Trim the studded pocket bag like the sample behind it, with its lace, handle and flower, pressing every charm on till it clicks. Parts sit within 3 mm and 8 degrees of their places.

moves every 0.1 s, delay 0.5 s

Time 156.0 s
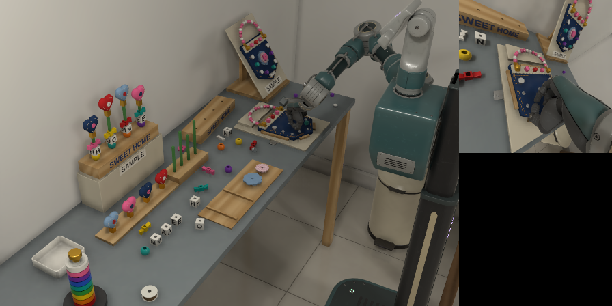C535 R554778685500600500470500595000t518537604i519554605m507545563r490543556l478541551e619705716

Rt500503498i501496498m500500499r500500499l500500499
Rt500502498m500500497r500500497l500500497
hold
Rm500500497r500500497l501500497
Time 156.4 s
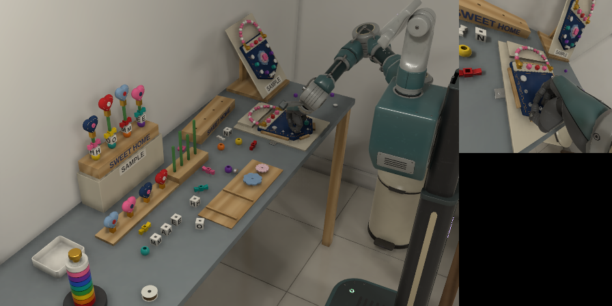C535 R554780685500600500470500595000t518539607i519552608m506543573r490541566l479539560e619706716

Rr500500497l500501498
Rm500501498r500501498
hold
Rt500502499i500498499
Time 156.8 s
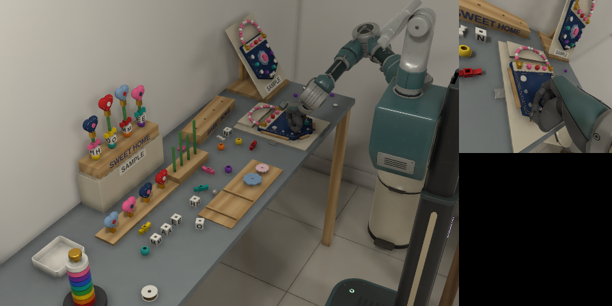C535 R554780685500600500470500595000t518540606i519551608m506543572r490541565l479539559e619706716

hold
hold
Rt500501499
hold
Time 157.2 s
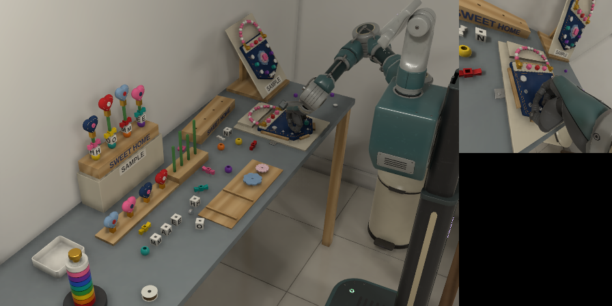C535 R554780685500600500470500595000t518540606i520551608m506543569r490541561l478540555e619706716

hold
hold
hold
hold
